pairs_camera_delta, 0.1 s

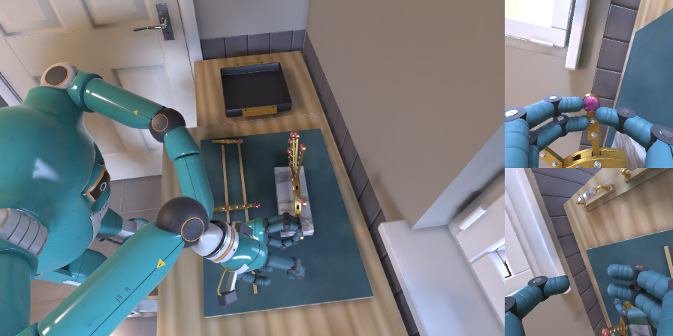R 54 196 588, 65 51 56, -74 23 64, 40, tips 0 -29 129, 12 28 131, -12 28 130. L 124 161 808, 100 -2 0, 2 70 71, 9, tips 0 16 130, 12 -14 130, -12 -7 131. Base. Camera 853, -2 -59 -81

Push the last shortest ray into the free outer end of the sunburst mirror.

R: position x=+0 y=+0 z=+0 grip=+1 thumb thumb_x=+0 thumb_y=+0 thumb_z=+0 index index_x=+0 index_y=+0 index_z=+0 middle middle_x=+0 middle_y=+0 middle_z=+0 | L: position x=-1 y=-2 z=+4 grip=-9 thumb thumb_x=+0 thumb_y=-9 thumb_z=-5 index index_x=+0 index_y=+6 index_z=-3 middle middle_x=+0 middle_y=+6 middle_z=-4 | base forward=+0 left=+0 turn_left=+0.0
